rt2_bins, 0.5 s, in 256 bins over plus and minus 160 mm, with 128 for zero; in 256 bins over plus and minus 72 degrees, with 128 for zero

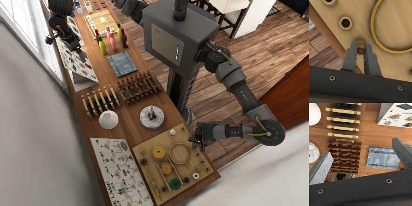R 483 -344 419, 0 0 -100, 0 -100 0, 110. L 310 433 55, 19 9 -98, 43 -90 0, 14. Base. Camera 678 430 1079, -36 -33 -87, -69 72 0

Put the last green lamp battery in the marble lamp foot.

0 128 128 128 128 128 128 0 128 128 150 128 128 128 255 128 128 128
